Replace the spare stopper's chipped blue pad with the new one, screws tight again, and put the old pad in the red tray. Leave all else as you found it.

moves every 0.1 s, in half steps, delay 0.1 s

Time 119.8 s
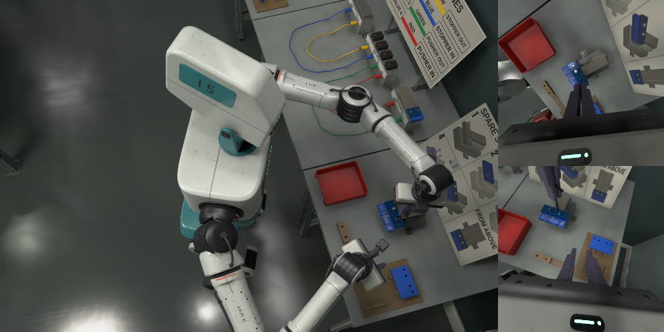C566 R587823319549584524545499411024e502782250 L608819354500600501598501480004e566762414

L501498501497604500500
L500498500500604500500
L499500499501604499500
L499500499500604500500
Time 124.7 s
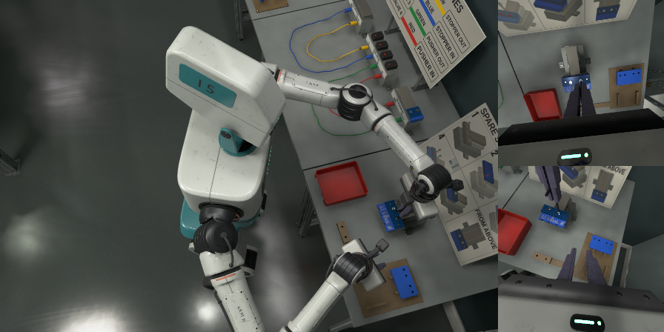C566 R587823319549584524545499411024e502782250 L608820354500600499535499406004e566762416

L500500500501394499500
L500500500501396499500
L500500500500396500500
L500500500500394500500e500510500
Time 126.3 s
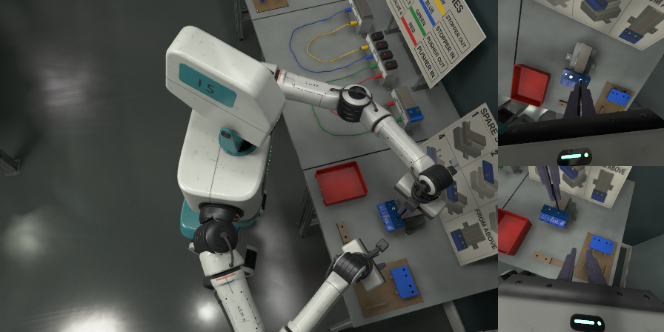C566 R587823319549584524545499411024e502782250 L608819354500600500567500426004e566762415

hold
hold
L500500500500458500500
L500500500500416500500
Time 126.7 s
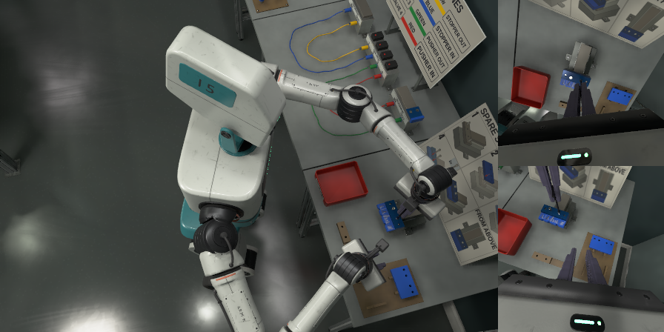C566 R587823319549584524545499411024e502782250 L608820354500600500567500426004e566763415

L500500500500404500500
L500500500500404500500
L500500500500404500500
L500500500500410500500
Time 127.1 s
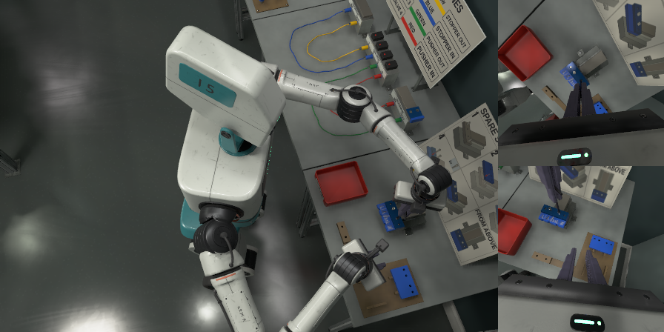C566 R587823319549584524545499411024e502782250 L608820354500600500599500485004e566763415

L500500500500444500500
hold
hold
L500500500500500500500
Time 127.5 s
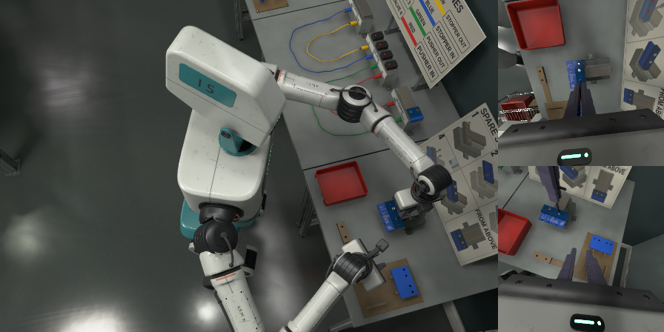C566 R587823319549584524545499411024e502782250 L608820354500600500596500528004e566763415

hold
R500500500500500500540 L500498500
R500500500500500500540 L500492500500504500500
R500500500500500500540 L499484501500506500500
R500500500500500500540 L500464503500504500500
R500500500500500500540 L500448511499506499500
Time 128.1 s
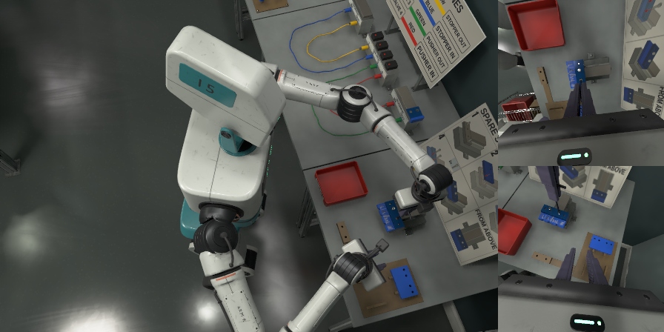C566 R587823319549584524545499411039e502782250 L608818354500600500597500526004e566762415

R500500500500500500540 L496454538499530493500
R500500500500500500529 L490470569499556487500e522506606
L491484586499570487500e516516620
L489494591501576484500
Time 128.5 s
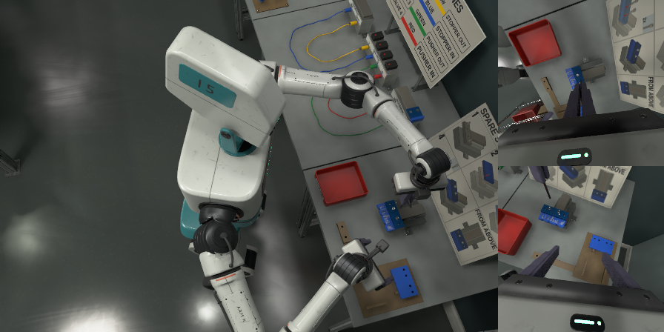C566 R587823319549584524545500411108e502782250 L607809362506600498600494503004e569760428

L489498588504578484500
R501498504 L489496588507578484500
R511498523497504509500 L486498588510578482500
R521498544494506517500 L486500588511576480500
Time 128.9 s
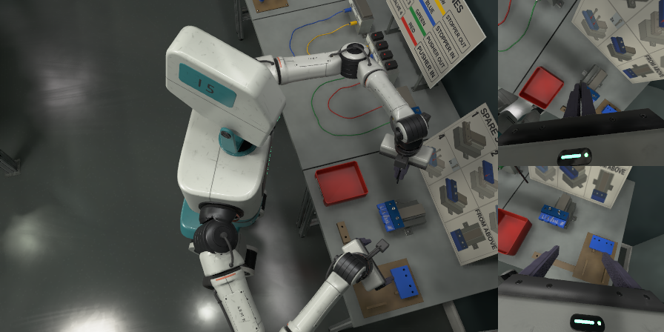C566 R587823319549584524545500411108e502782251 L605807382517598494583482447004e568762454

R530496563490508524500 L491502589514576480500
R536496575489512528500 L489500588515576479500
R537498579487512530500 L489500588517574477500
R537504579487512530500 L489502588518572476500
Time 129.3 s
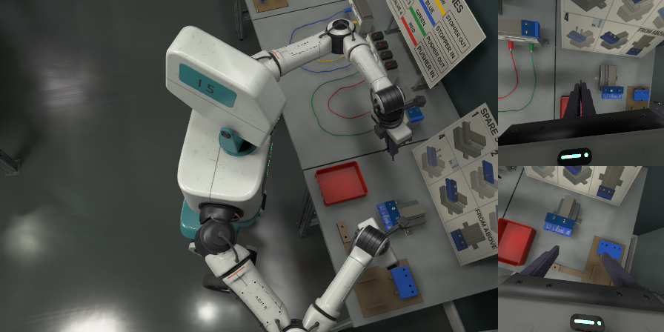C566 R593823332534592516539502408108e525782265 L602807401529595489535479409004e560764477

R537512576489512528500 L491502583522570474500
R537520571489510528500 L491502581522566474500
R531522559492510526500 L490502572517550480500
R526520548492508520500 L492500559511530486500
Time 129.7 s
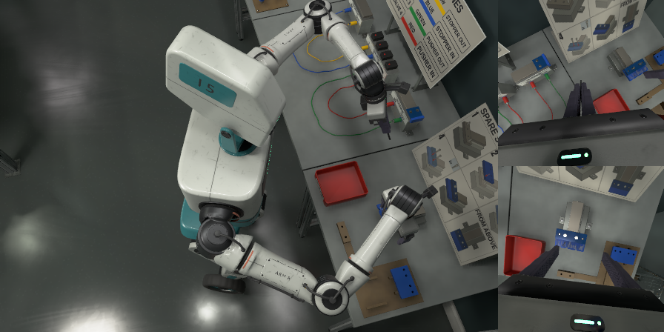C566 R602825349512599505530502405108e544777292 L600808420541590485480493402004e543766497

R520516534493506513500 L493500544506514491500
R516514524497504506500 L495502531
R510508513 L497500517
L499500507
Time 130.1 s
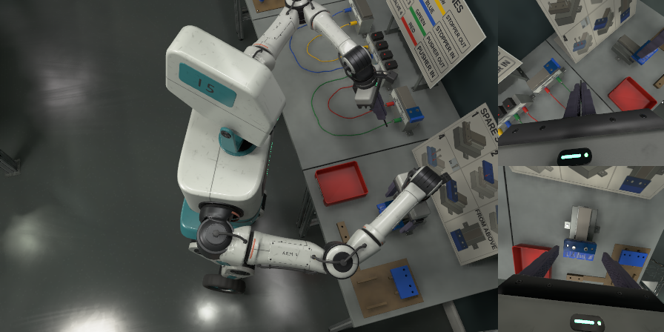C566 R606829357500600500525500403108e549773310 L598808431546587483466500406004e531766506

R503500500
R503502500500500500500
hold
hold
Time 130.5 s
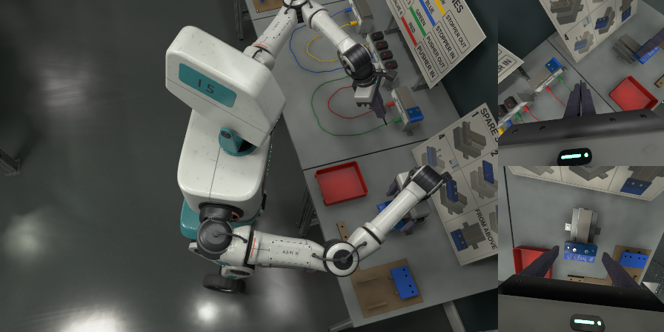C566 R607829358500600500525500403108e549773311 L598808432545588483466500406004e530766506

R500512500
R501526501500498500500
R501532501
R500528500
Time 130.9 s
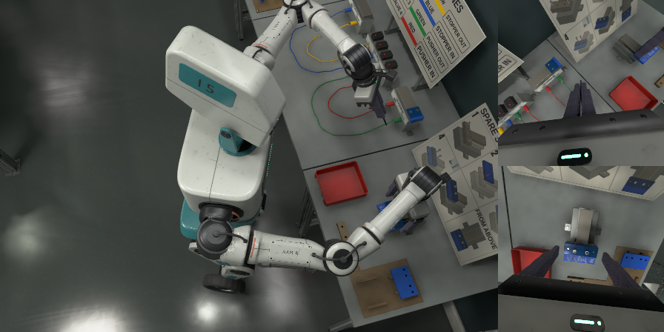C566 R607832358500600500526500403108e549775311 L598808432545588483466500406004e530766506

R500522500
R500514500
R500508500
R500502500
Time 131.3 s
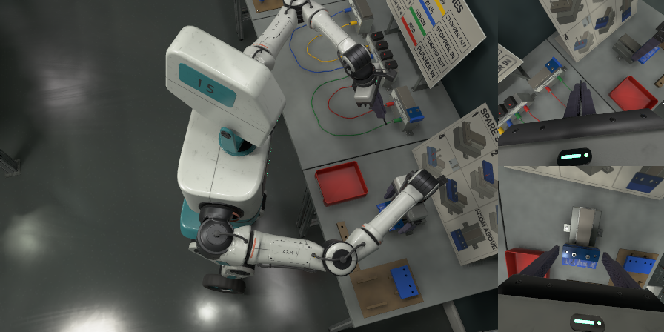C566 R607837358500600500526500403108e549777311 L598808432545588483466500406004e531766506

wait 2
R500500500500500500460
R500500500500500500460
R500500500500500500460
R500500500500500500460
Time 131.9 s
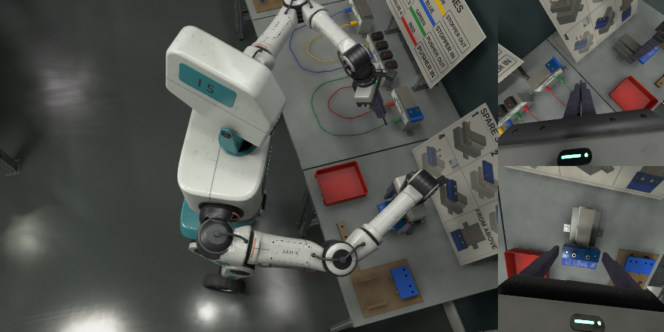C566 R607837358500600500526500403102e549777311 L598808432545588483466500406004e531766506

R500500500500500500490
R500500500500500500490
R500498500500500500490
R500494500
R500492500
R500492500
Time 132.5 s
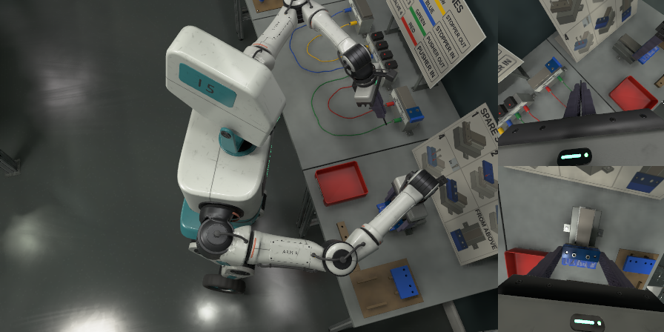C566 R607837358500600500526500403091e549777311 L598808432545588483466500406004e531766506

R500490500
R500490500
R500492500
hold
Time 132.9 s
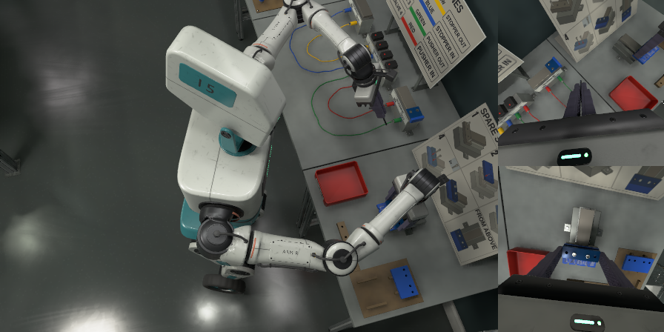C566 R607835358500600500526500403091e549776311 L598808432545588483466500406004e531766506

hold
hold
R496474499
R486452494
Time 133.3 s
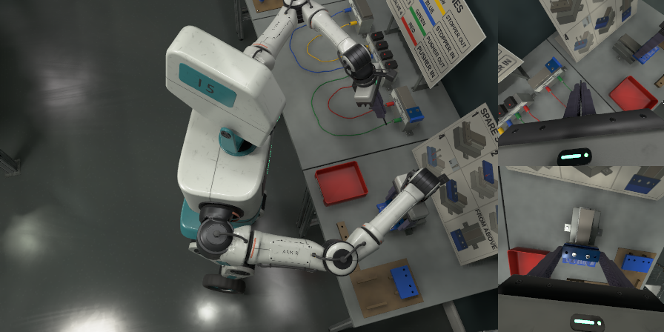C566 R607834358500600500526500403091e549776311 L598808432545588483466500406004e531766506

R455462483
R425484474e483506421
R414502468e475506414
R415518469e474494421
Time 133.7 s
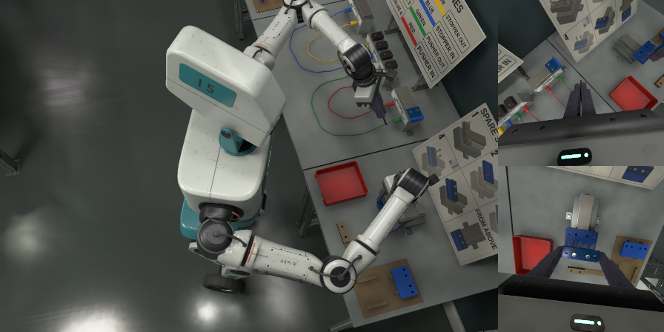C566 R595827354502600500526500403091e547774300 L598808432545588483466500406004e530766506

R440550481e480506449 L500500500
R472578492
R490584499
R499572499
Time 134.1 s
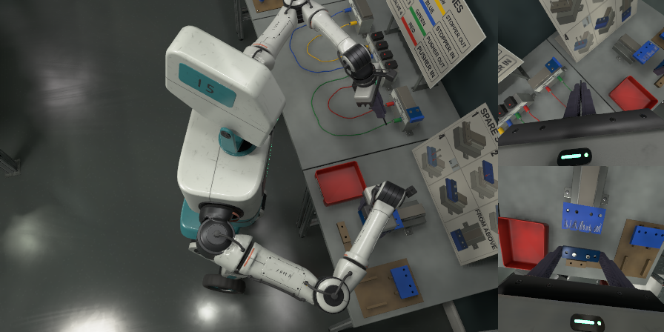C566 R585840350500600500526500403091e542777289 L598808432545588483466500406004e531766506

R500552500
R500538500
R501526501
R500518500
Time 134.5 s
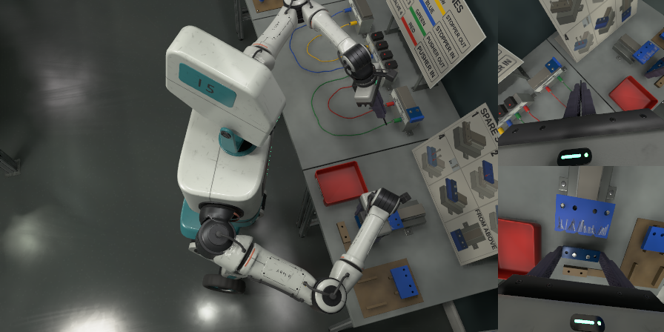C566 R585851350500600500526500403091e541783289 L598808432545588483466500406004e531766506

R500514500
R500514500
R500514500
R500512500
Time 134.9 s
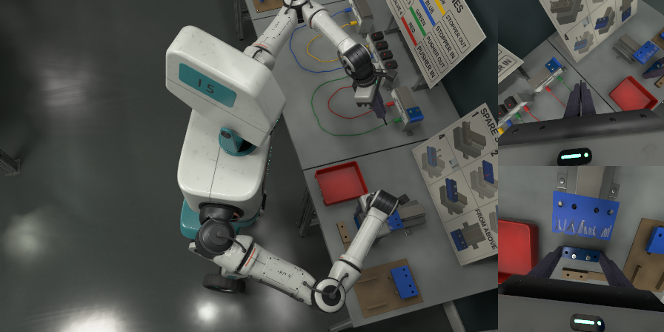C566 R585854350500600500526500403091e541785289 L598808432545588483466500406004e531766506

R500506500
hold
hold
R500500500500500500517
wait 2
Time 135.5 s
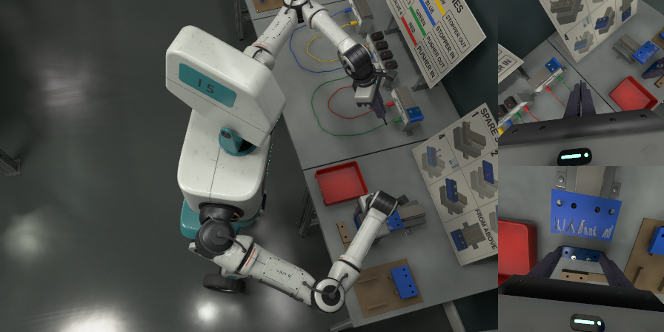C566 R585855350500600500526500403091e540786289 L598808432545588483466500406004e531766506

hold
R500486500
R500460500
R504434501500500497500
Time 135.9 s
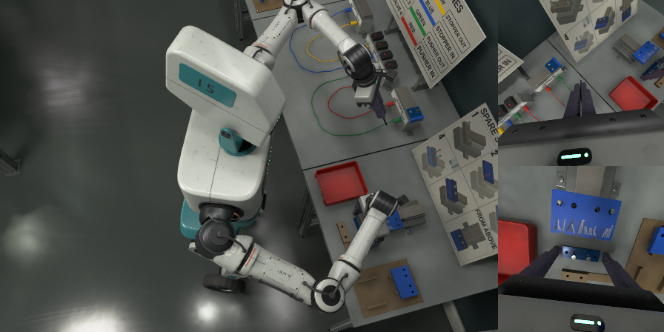C566 R585854350500600500526500403108e541785289 L598808432545588483466500406004e531766506

R509418506501500493500
R528420511507500479500
R555436521511500460500
R569456526512500453500
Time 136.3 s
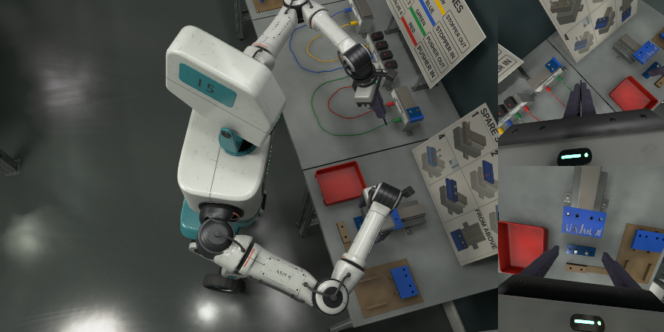C566 R588838352509600503526500403108e541778287 L598808432545588483466500406004e531766506

R568474525512500456500
R554492520510500467500
R534508511504500484500
R520514506
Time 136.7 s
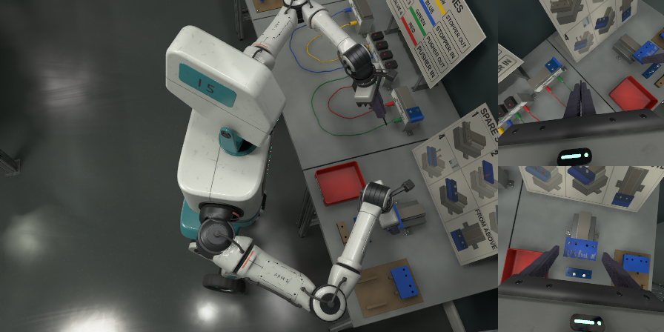C566 R602831357539591511526500403108e540778284 L598808432545588483466500406004e531766506

R509510503
hold
R500500500
hold
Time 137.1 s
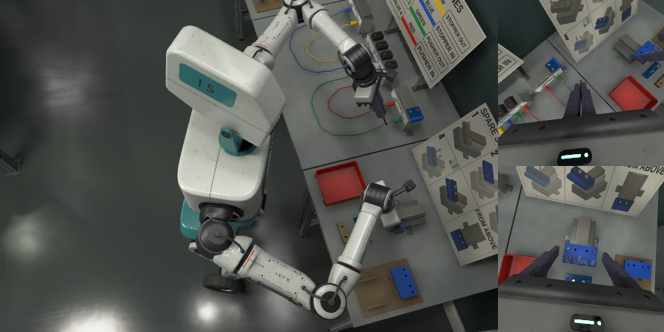C566 R604833357540591511526500403108e540779285 L598808432545588483466500406004e531766506

hold
R500510500
R500522500500500497500
R500524500
R499520499500500500500
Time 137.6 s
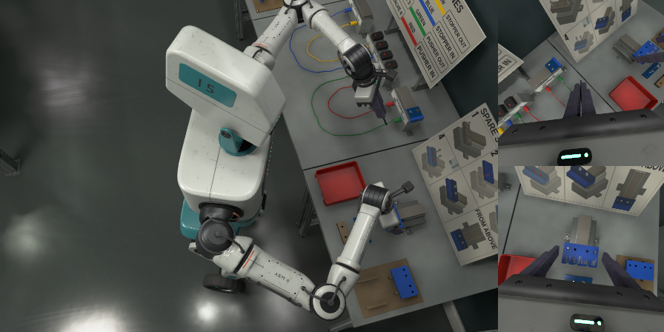C566 R604836357541590511526500403108e540780285 L598808432545588483466500406004e531766506

R500516500
R500512500
R500506500
hold
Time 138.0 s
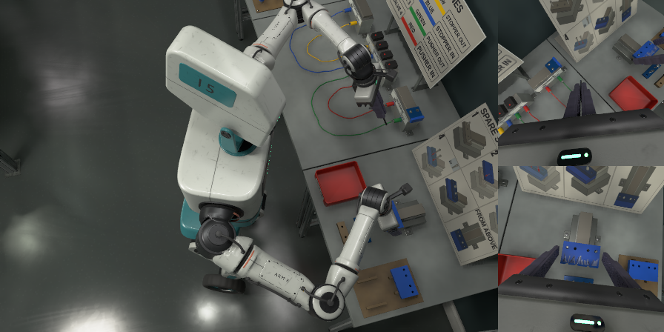C566 R604839357541590511526500403108e539782285 L598808432545588483466500406004e531766506

R500500500
hold
R500500500500500500460
R500500500500500500460
R500500500500500500460
hold
R500500500500500500460
R500500500500500500490
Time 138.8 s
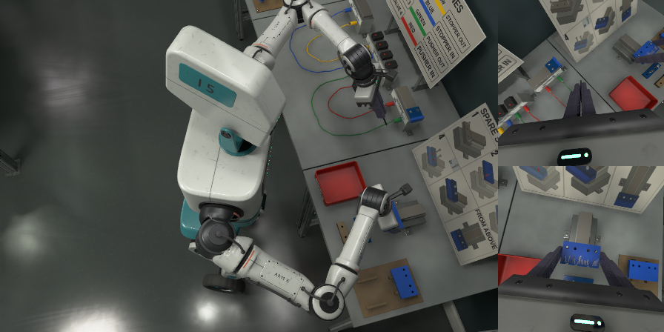C566 R605839357541590511526500403091e539782285 L598808432545588483466500406004e531766506

R500498500500500500490
R500484500500500500490
R499470501
R492458509500494500500
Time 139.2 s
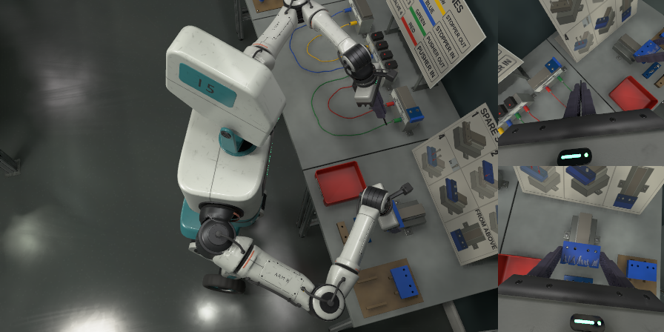C566 R605837357541590511526500403091e539782285 L598808432545588483466500406004e531766506

R483452520500484500500
R461468543500466500500
R440492564500448500500
R427502577500438500500
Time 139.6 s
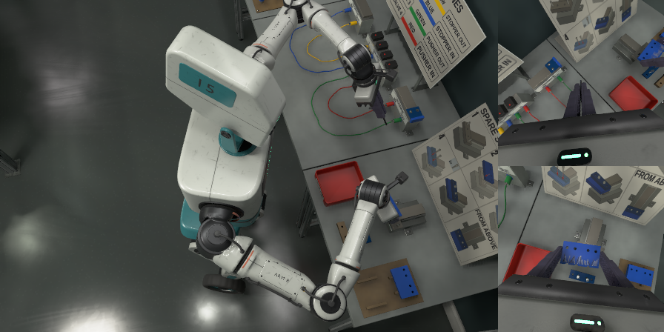C566 R598830364539590519544500410091e540778284 L598808432545588483466500406004e531766506

R423504581501434501500
R421506582501434501500
R423508578500436500500
R434518564500446500500
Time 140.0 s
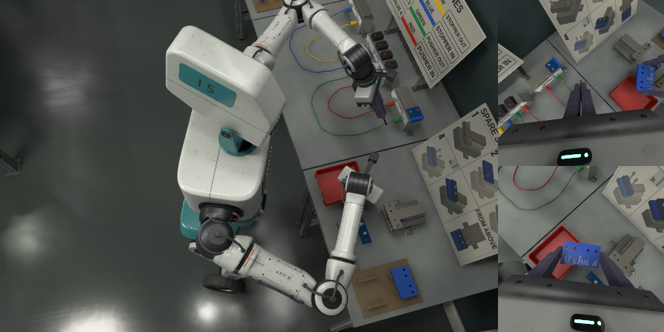C566 R581831382525590535582499443091e541780287 L598808432545588483466500406004e531766506

R451526547501460501500
R473532524501478501500
R493532507
R500520500
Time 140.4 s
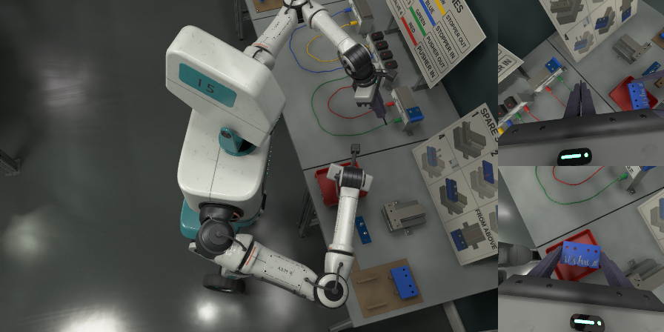C566 R572837391515590540594500466091e542783292 L598808432545588483466500406004e531766506

R501508499
hold
hold
hold
R493518504
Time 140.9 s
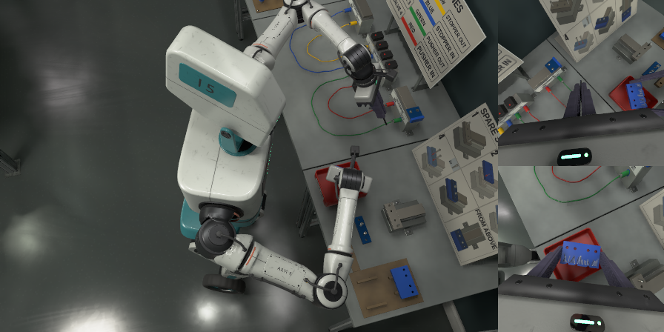C566 R572839391515590540594500465091e542785292 L598808432545588483466500406004e531766506

R487536507
R489544506
R496542501
R500536500
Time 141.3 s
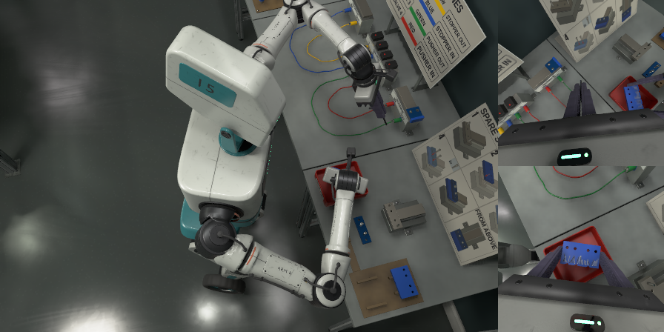C566 R570845392515590540594500465091e541788292 L598808432545588483466500406004e531766506

R501530499
R500522500
R500514500
hold
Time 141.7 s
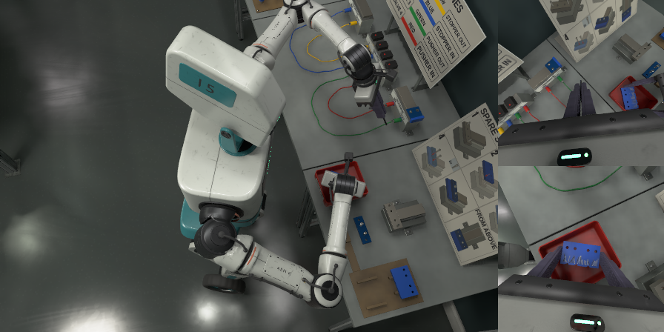C566 R570852392515590540594500465091e540791292 L598808432545588483466500406004e531766506

R500502500
hold
hold
R500500500499500501510
R500500500499500501509
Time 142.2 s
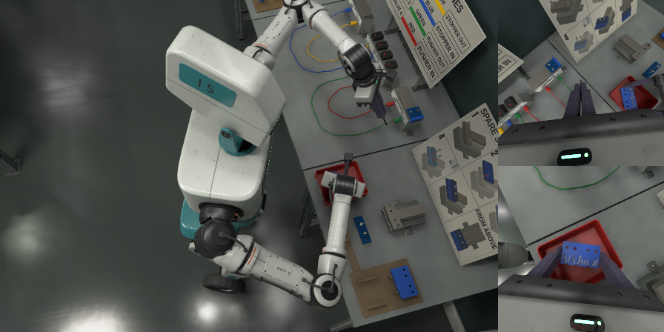C566 R570853392515590540594500465091e540792293 L598808432545588483466500406004e531766506

hold
hold
hold
hold
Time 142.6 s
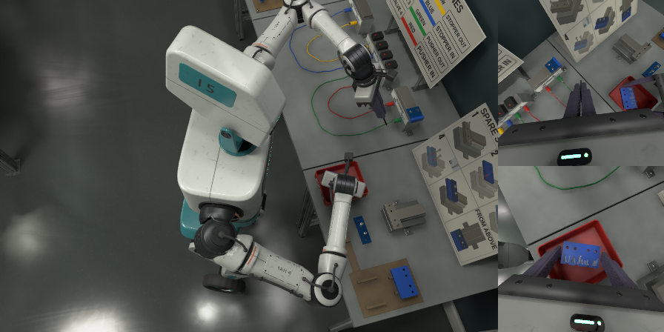C566 R570853392514591540594500465100e540792293 L598808432545588483466500406004e531766506

R499494499
R499472499
R501444499
R504422496500502500500
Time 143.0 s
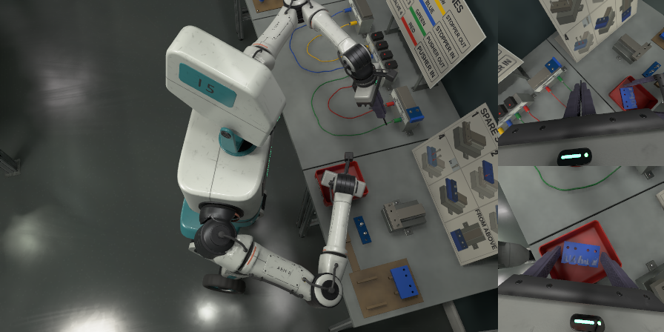C566 R570850392515591540594500465100e540791293 L598808432545588483466500406004e531766506

R507412487499506499500
R518426459499520499500
R528448432499534501500
R535466414500542503500
